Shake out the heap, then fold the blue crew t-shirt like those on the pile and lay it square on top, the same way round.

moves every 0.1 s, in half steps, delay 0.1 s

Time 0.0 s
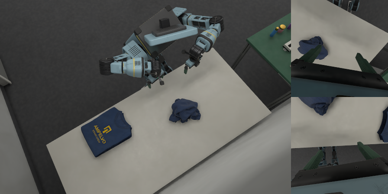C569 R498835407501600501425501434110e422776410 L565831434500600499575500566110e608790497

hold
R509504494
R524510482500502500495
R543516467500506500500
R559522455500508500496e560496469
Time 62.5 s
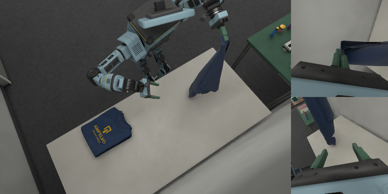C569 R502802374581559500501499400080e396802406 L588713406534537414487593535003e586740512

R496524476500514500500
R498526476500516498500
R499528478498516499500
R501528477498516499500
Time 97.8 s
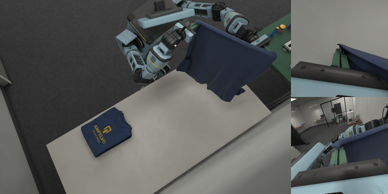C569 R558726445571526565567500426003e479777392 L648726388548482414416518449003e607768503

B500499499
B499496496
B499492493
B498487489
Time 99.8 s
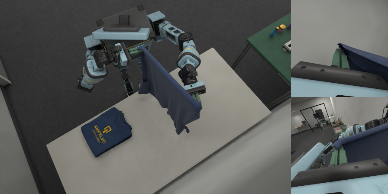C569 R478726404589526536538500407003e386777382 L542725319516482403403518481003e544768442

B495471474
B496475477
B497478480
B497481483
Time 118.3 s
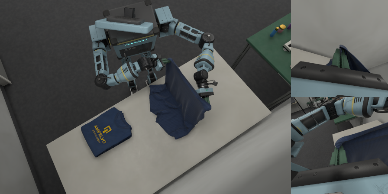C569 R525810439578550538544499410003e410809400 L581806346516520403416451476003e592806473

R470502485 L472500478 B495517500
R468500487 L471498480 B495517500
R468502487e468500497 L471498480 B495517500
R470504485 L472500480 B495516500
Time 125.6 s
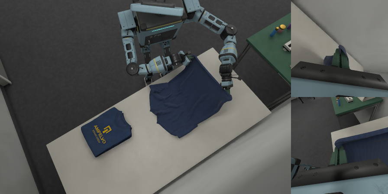C569 R576850469570560540550500413003e463830433 L632846377511547412442431456003e639820502

R542554529499496504500 L543554525505490513500e509508518
R542556529498498507500 L545554524506486515500
R540558529498500507500 L543558523508484515500
R540558527498500507500 L543560523508484515500
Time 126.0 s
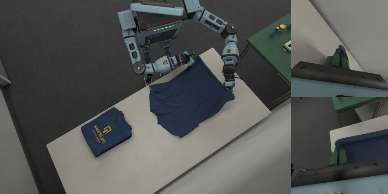C569 R585861474567563539551500414003e473833437 L641858382513552416453428449003e641823506

R537560526497498505500 L540560521505484513500
R537562526497498505500 L540560521505484513500
R538564528498498507500 L540562521506484515500
R535562526498500507500 L538562520506484515500e496514501
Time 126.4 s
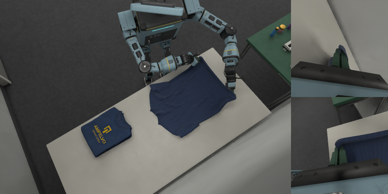C569 R594874479565566538551499414003e483837443 L649872387516557420467427441003e640827508

R533564525498500507500 L535562518507484513500e495514495
R528560524497498505500 L531558517507484513500e492516494
R524552521497498505500 L526550512505486511500e490516494
R519538518 L520536507502490508500
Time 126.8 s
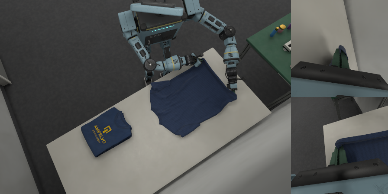C569 R601886483562569536551499414003e490841450 L656885392519562424480427435003e639830508

R512530516 L514528507503492505500
R504516509500498502500 L509512502
R500506508
L501500496500498502500
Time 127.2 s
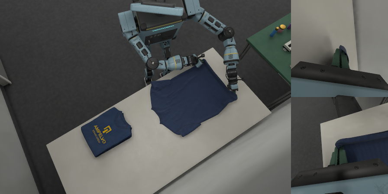C569 R603891484562570536551499414003e493843452 L659889393520564426485427433003e639832507

hold
hold
hold
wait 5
R499506506 L504502499503494505500
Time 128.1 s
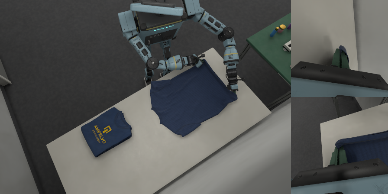C569 R603891484561570536551499414003e493843452 L659890393520564426485427433003e638832507

R499512506 L506508501506488509500
R499518506502500500500 L509514504509482512500
R499520506504500499500 L512520505512478516500
R499522506504500499500 L514522505513476519500
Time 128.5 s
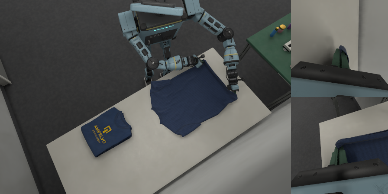C569 R604894484562570536550499413003e493845454 L661893395522570433499431428003e637832505

R499524506503500497500 L514520505513476519500
R499522506 L514516505512478516500
R499518506502500500500e501506506 L511514503512482514500
R500514508e503504503 L509510502509486510500
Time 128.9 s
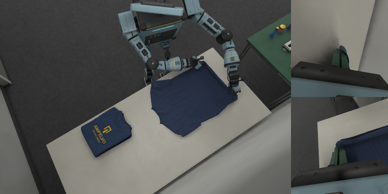C569 R604898484564568536549500413003e492847455 L663898396523579443518439423003e634833500

R499512506502498500500e501506504 L504506499506488507500
L504502499
R498502507502498501500
hold
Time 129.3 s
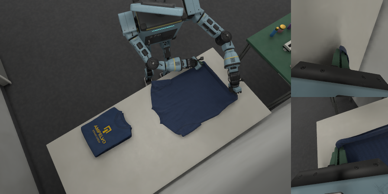C569 R604899484565567536548500412003e492848455 L663899397523581446524441422003e633833499

hold
hold
R500500500500500500500 L500500500500500500500
hold
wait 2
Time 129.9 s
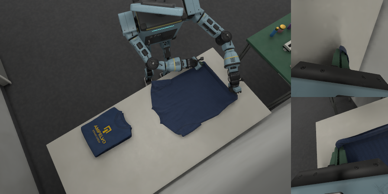C569 R605899484566567535547500412003e492848455 L663899397523581446523441422003e633833499

R497502505500498502527 L501498498500500500527
hold
hold
hold
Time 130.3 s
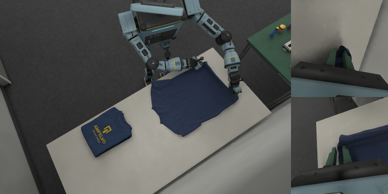C569 R604899484565567536548500412030e492848455 L664899397523581446523441422030e633833499

R500500500
hold
hold
hold
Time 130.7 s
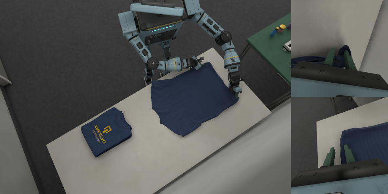C569 R604899484565567536548500412030e492848456 L664899397523581446523441422030e633833499

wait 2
R495498505500498500500 L504496491500498502500
R490494511502496500503 L510492483499498502503
R488480509 L514480480
R487466505 L518470481500500500505
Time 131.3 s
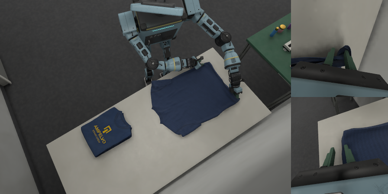C569 R603898486564567537550501413033e491848454 L665898395523581446524441423033e631832495

R486458501 L517462484
R485458496 L512466489
R484458494 L506466492
R484462492500500500503 L503468497
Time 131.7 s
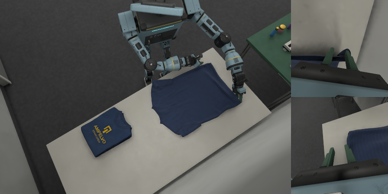C569 R600889485564567537550501413033e487844449 L668890392522581446524442423035e629829492

R483464490e484478477 L502468500
R482466486 L498468500
R480466484 L496468501
R477468483500498500500 L496470501
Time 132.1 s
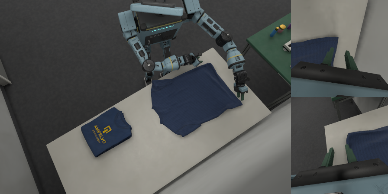C569 R596881483564567537549501413036e483839444 L668883391523581446524441423035e632826494

R480472484 L494476501
R482476484 L497480503
R485482487 L497484503
R489488490 L496488501
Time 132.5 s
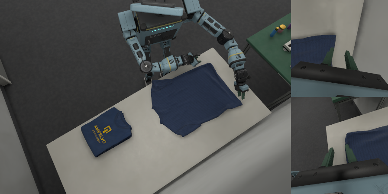C569 R591876479564567537550501413036e479837441 L667877392523581446524441423035e634824496

R495494497 L498494500
R500498498
hold
hold
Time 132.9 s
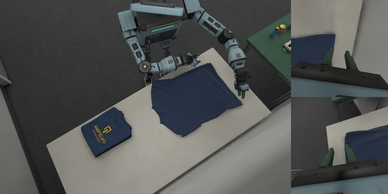C569 R590874478564567538550501413036e479837440 L667876392523581446524441423035e634823496

R490488486499502502500 L498492507502500501500
R476474471496504507503 L494482518505502503503
R462460454493504512500 L489472530509504502500
R454452445492504516500e474440469 L484468535513504503500
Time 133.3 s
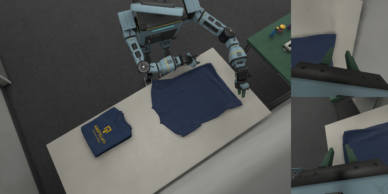C569 R586869472561571534548501412039e475832437 L665873396521583448524445420038e637822499

R448448439490506519500 L484464537514504505500
R447450441491506521503 L484464537514504505504
R443452444491504521500 L482466537513506503500
R441456442490504519500 L480466536511506503500
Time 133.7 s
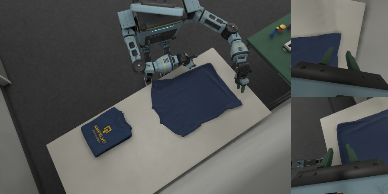C569 R574858459551582526544501410042e468818431 L662865404517588456522453415042e641817504

R439460443490506519500 L479468534514504505500
R439464443490506519503e464448488 L479468532514504505503
R437470443492506518500e463454491 L478470530511504503500
R435476446494504516500e457466494 L477474530511502503500
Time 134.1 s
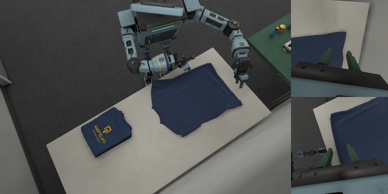C569 R560850446541590517539500408045e460808429 L657858411513592464521462410045e643814508

R434478448495502512500e453476495 L476474528509500504500
R434476448496502509500e452478495 L476474527509500504500
R432480449497504511500e452482497 L474476527509500504500
R430478451496504509500e451480500 L473472525509500504500
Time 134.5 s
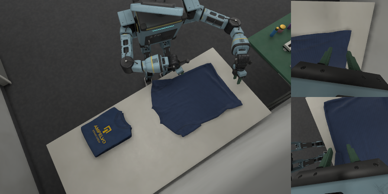C569 R545845434533593513537500407045e449803428 L651852417511595470522468408045e645811510

R427478454496502509500 L474474527509500504500
R425480454498502511503 L474476527509500504500
R424480457498504511500 L475474525507498502500
R422482457496504509500 L473476525507498504500
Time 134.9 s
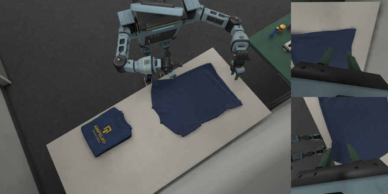C569 R529840424527596511535501406048e437800428 L646846423509597476523474406045e645809512

R422482457496502509500e447484509 L471478526509500504500
R418482458497502511500e448480513 L471476524509500504503e502484501
R416486461497504511500e448484515 L470478522509500504500
R415484463496504509500 L470476522509500502500
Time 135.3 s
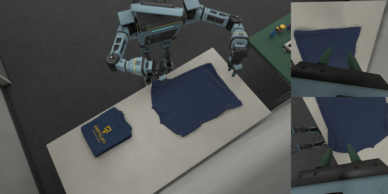C569 R511836415521598508533500405048e425796431 L639841428506598482524481405048e646806513

R413488463496502509500 L470482522509500502500
R411488464497502511500 L468482522509498504500
R411488466497504511500 L468480520509498504500
R408490467496504509500e450494522 L468480520509500504500
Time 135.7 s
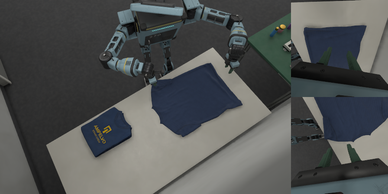C569 R491834407513599505530501405048e414796435 L632837433504599488525488404048e645804512

R406492469496502509500e450492524 L467482518507500504500
R404492468497502511500e453494526 L465482517507500502500
R402492470497504511500e453500528 L465484517509500502500
R403494472496504509500e456500529 L464484515509500504500e496484491
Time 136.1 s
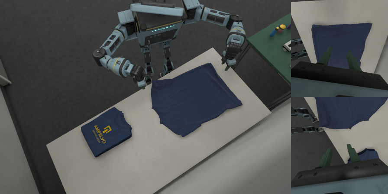C569 R470831400507600502528500404048e403795441 L625833437502600494526494404048e645802510

R409500475498502509500e461500526 L468490514507498504500e497480495
R423498480498502507503 L472490513507498502500e497484495
R440498484498502507500 L478492510e497488495
R458500490 L485496506504500501500e497490497
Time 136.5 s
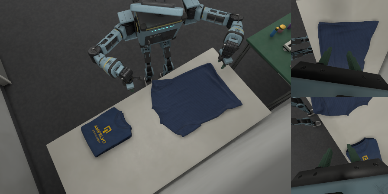C569 R453831396502600500527500404051e396795446 L619831440500600499526499404048e644799509

R480502495499502502500 L494498501502500501500
hold
hold
L500500500
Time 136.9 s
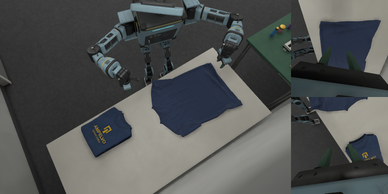C569 R451831395501600500526500403051e394795447 L618831440500600500526500404048e644798509

R500498500
hold
hold
hold
B501499505
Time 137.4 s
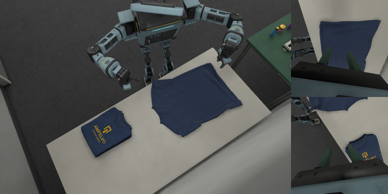C569 R451831395501600500526500403051e394795447 L618830440500600500526500404048e644798509

B503495518
B505490535
B508486550
B510484559
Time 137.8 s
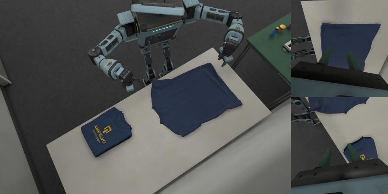C569 R459831389501600500533499406051e401795434 L623831446500600500534500406048e643798520

B510484560
B509486555
B507489543
B504494526
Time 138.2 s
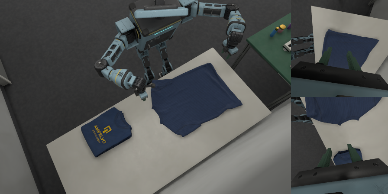C569 R480831377501600500549500413051e415795412 L632831462500600500549500413048e639798537

hold
hold
hold
hold
